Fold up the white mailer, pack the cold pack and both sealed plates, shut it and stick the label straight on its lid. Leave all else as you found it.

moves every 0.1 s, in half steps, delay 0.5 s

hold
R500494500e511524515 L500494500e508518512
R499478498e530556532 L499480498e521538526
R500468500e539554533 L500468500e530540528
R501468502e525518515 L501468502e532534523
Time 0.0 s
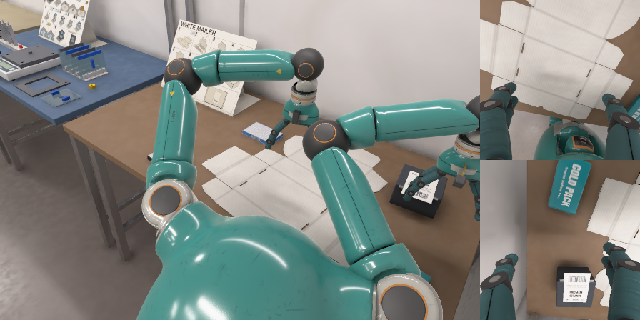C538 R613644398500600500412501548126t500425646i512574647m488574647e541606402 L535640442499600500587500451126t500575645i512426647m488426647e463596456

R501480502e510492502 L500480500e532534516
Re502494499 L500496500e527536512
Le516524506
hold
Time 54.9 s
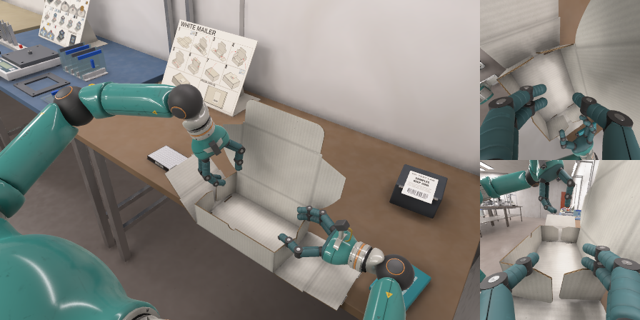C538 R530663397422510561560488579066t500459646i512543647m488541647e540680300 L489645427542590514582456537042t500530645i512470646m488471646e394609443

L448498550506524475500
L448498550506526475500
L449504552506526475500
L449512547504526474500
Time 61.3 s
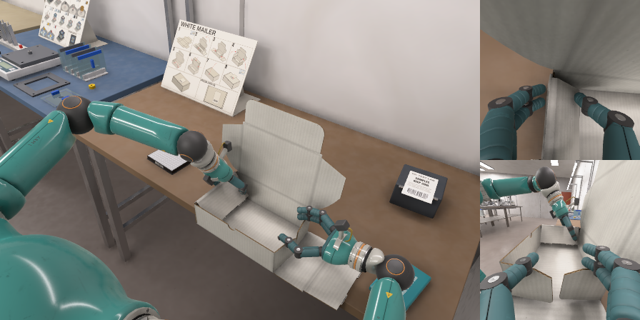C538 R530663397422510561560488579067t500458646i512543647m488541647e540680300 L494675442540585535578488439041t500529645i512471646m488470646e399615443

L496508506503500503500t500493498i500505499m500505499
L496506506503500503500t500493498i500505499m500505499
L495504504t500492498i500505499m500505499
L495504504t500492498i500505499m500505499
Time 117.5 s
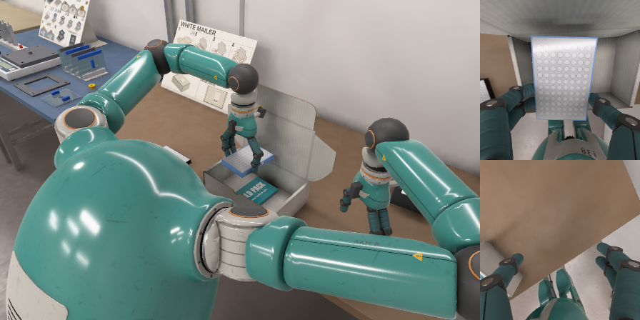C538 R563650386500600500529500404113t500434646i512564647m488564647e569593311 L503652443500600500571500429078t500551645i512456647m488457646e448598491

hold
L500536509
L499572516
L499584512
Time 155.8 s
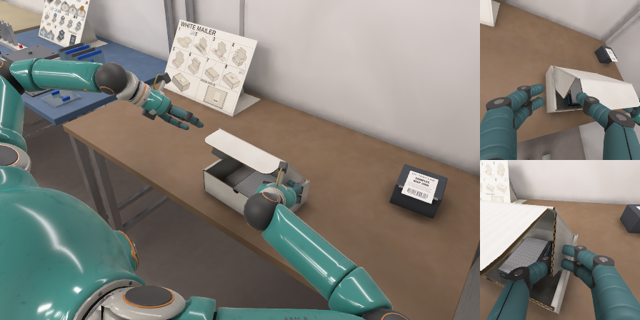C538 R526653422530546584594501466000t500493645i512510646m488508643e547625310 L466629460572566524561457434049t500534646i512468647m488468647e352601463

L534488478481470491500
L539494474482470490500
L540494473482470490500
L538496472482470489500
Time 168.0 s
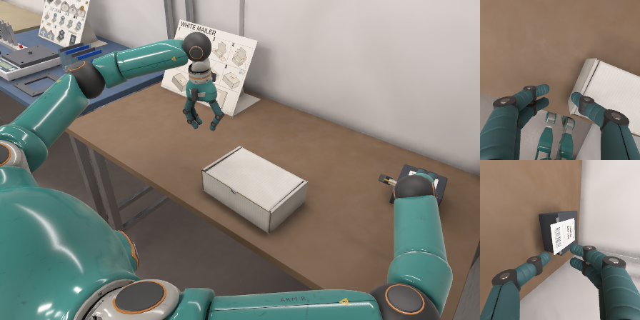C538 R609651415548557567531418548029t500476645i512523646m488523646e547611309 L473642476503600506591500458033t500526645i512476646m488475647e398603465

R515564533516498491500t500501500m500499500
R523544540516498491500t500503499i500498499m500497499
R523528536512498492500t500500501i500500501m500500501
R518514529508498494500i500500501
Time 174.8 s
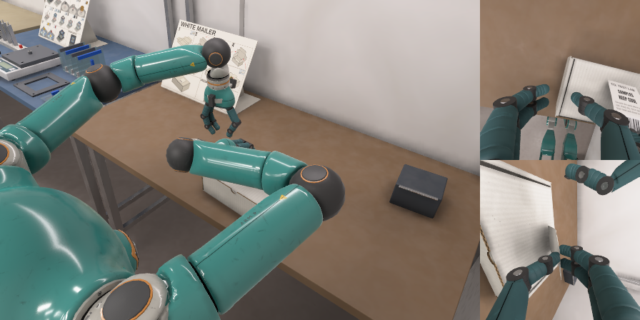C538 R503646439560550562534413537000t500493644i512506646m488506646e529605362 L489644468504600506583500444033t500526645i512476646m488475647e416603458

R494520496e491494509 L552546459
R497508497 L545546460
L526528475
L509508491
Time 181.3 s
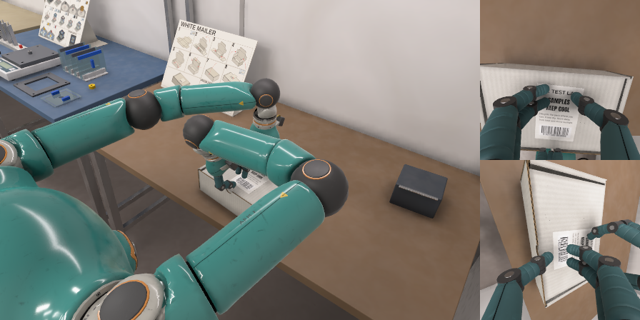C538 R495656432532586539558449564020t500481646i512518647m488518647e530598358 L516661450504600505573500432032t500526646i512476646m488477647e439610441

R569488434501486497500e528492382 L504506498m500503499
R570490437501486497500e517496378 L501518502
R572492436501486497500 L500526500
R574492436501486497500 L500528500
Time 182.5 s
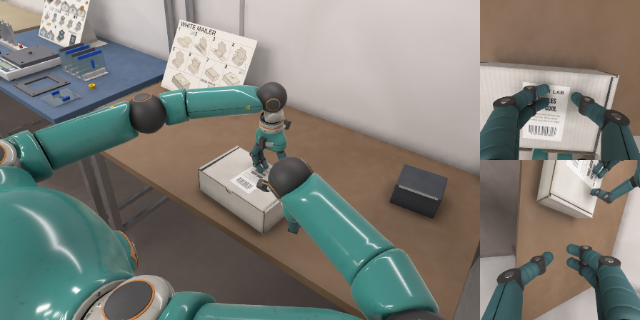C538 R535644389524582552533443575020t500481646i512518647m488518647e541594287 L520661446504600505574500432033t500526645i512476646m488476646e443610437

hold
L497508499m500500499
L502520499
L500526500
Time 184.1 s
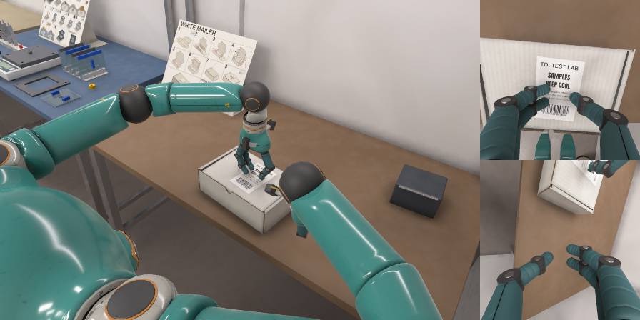C538 R536644389524582552532443575020t500481646i512518647m488518647e540594286 L509658438504600505574500432027t500522645i512478646m488477646e433610448

R500500500 L500526500
L500520500
Lm500500501
L500504500t500500501
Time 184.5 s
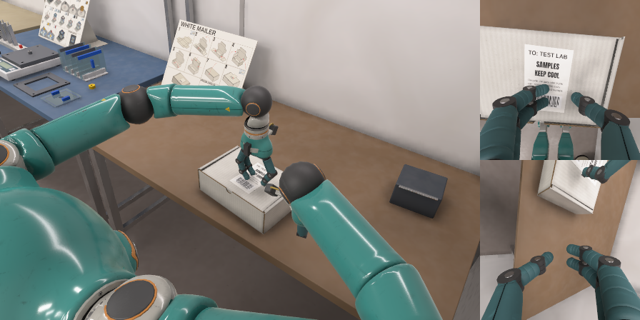C538 R536644389524582552532443575020t500481646i512518647m488518647e540594286 L510660436504600505574500432033t500526645i512476646m488475647e434610447

L500486500m500500502
L479478503
L451482507
L451494507
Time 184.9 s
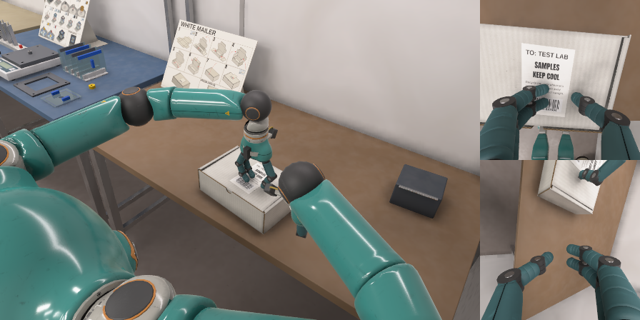C538 R535644389524582552532442575020t500481646i512518647m488518647e540594286 L510662436505600505574500432033t500526645i512475646m488475645e434611447

L477500504
L498508501500500500500m500500499
L502518499
L500524500
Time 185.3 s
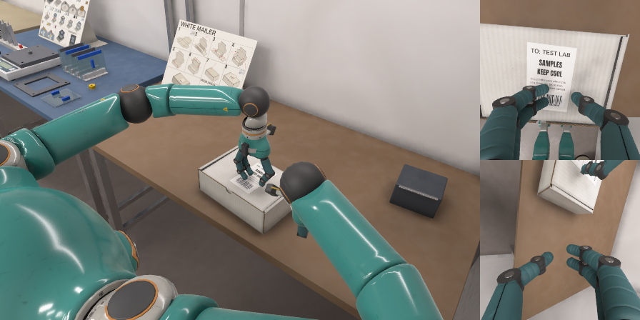C538 R536644389524582552532442575020t500481646i512518647m488518647e540594286 L505658436504600505574500432033t500526646i512475646m488475647e429610451

L500526500
L500518500
hold
L497490503m500501501
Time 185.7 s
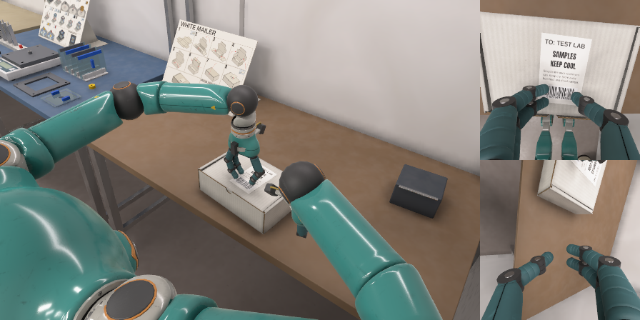C538 R536644389524582552532443575020t500481646i512518647m488518647e540594286 L502660437505600505574500432033t500526646i512475646m488475647e427611453

L494448505
L475428518
L446446536
L427472553
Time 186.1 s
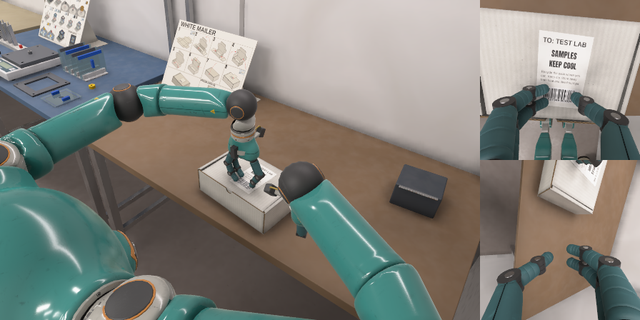C538 R535644389524582552532442575020t500481646i512518647m488518647e540594286 L502661437505600505574499432033t500525645i512475646m488475646e426612453

L421482558
L421484558
L421484558
L420486556
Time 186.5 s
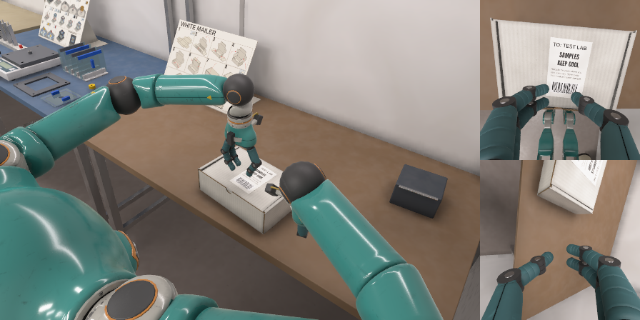C538 R536644389524582552532442575020t500481646i512518647m488518647e540594286 L496651441505600506573500432033t500526646i512475646m488476647e421606456

L419486559
L419486559
L423486557
L446490540
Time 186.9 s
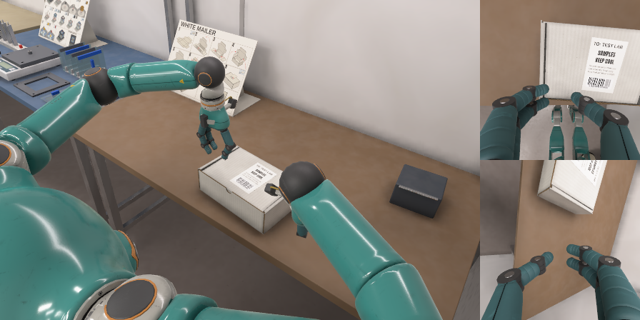C538 R536644389524582552532442575020t500481646i512518647m488518647e540594286 L479647453505600505574500432033t500526646i512475646m488476647e404605464

L476496515
hold
hold
hold
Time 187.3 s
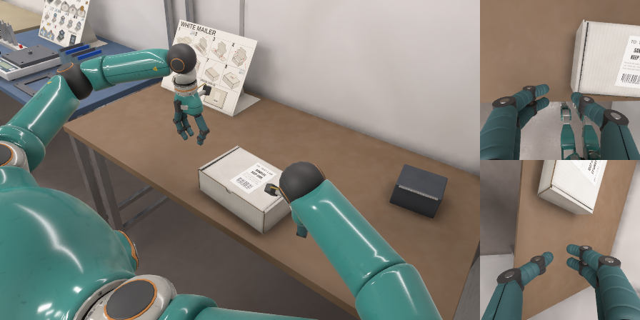C538 R536644389524582552532442575020t500481646i512518647m488518647e540594286 L461644466505600505574500432033t500526646i512475646m488476647e386604468

hold
hold
R497500499
hold
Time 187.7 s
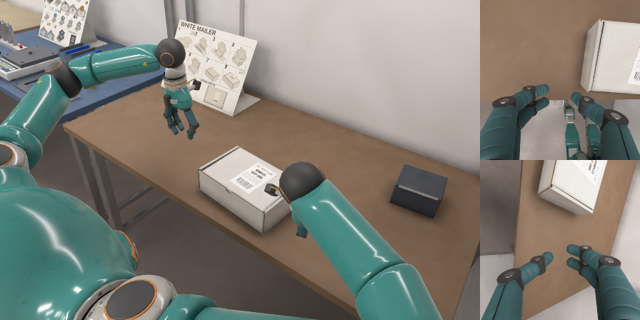C538 R536644389524582552532443575020t500481646i512518647m488518647e540594286 L459643468505600505573500432033t500526646i512475646m488476647e383604468

hold
hold
hold
hold
hold
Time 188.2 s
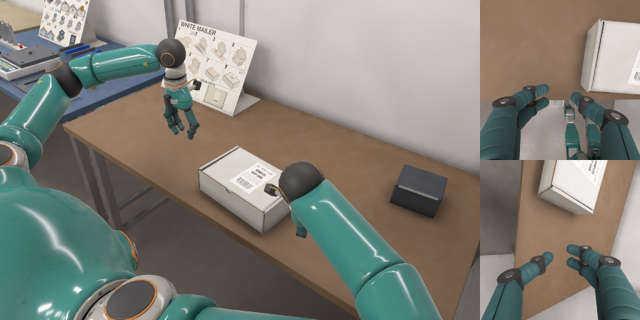C538 R535644389524582552532443575020t500481646i512518647m488518647e540594286 L459643468505600505574500432033t500526646i512475646m488476647e383604468

hold
hold
hold
hold
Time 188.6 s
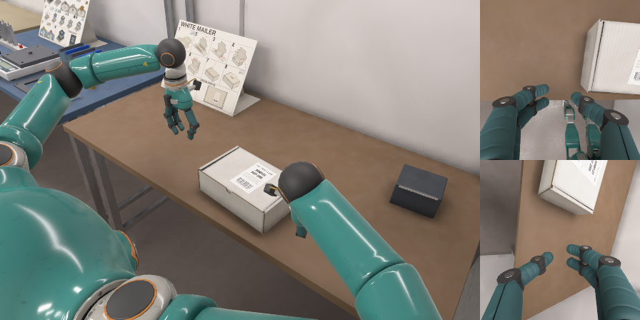C538 R535644389524582552532443575020t500481646i512518647m488518647e540594286 L459643468505600505574500432033t500526646i512475646m488476647e383604468

hold
hold
hold
hold
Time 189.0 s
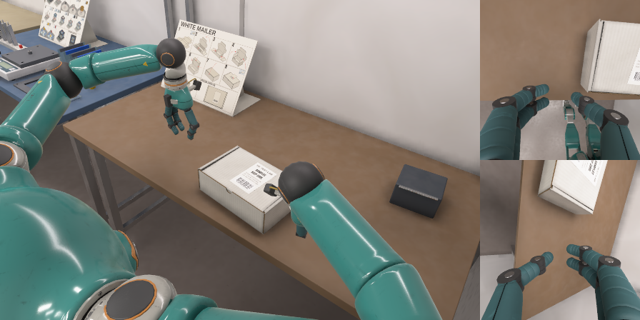C538 R535644389524582552532443575020t500481646i512518647m488518647e540594286 L459643468505600505574500432033t500526646i512475646m488476647e383604468

done
